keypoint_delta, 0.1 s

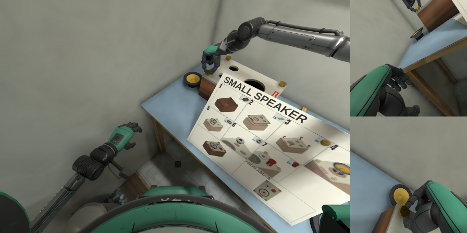R 146 373 500, 0 100 0, -64 0 77, 8, tips 8 31 123, 16 62 126, 7 45 69, -10 42 62, -21 40 56. L -176 532 246, 15 91 39, -35 41 -84, 46, tips 15 -17 124, 21 -77 125, 4 -77 125, -13 -77 121, -27 -79 109. Base. Head 0 50. Camera 526, -1 83 56, 100 1 0

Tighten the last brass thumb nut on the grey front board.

R499500498502500496497500503t509495500i498504500m500500500r500500499l500500500 L500500499499502497502498505t500500500i500499501m501500500r500500500l500500500 B500500500
